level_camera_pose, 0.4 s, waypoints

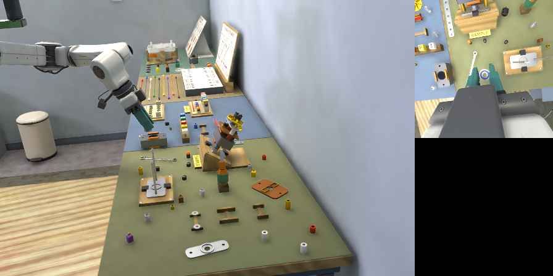R -218 445 1151, 45 89 7, 14 1 -99, 25. Base. Camera 608, -2 40 92, 100 6 0
R446611538545589507514501401025 B500500500

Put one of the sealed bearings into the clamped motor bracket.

R453611504545589506512500401000
